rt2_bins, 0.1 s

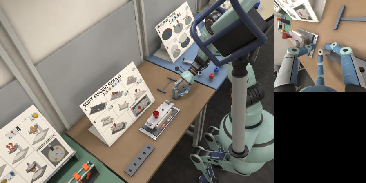R 353 25 55, 27 74 -61, -20 -58 -79, 33, tips 0 -24 147, 21 12 146, -22 12 147. Base. Camera -185 866 1146, 50 -47 -73, -77 -63 -12

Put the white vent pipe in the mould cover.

0 128 128 128 128 128 128 214 128 128 128 128 128 128 128 128 128 128 128 128
